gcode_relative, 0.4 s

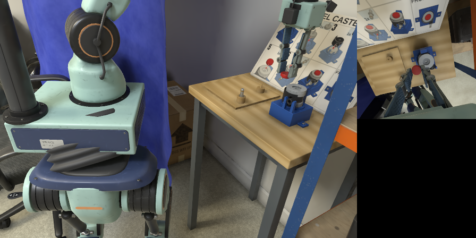R 156 -516 969, 0 0 -100, -88 -48 -1, 29. Base. Camera -595 -193 1250, 85 -1 -52, 0 -100 2

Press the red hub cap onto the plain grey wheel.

G91 G1 X-25.6 Y-24.3 Z-8.0 A0.0 B0.0 C0.0 S16.7
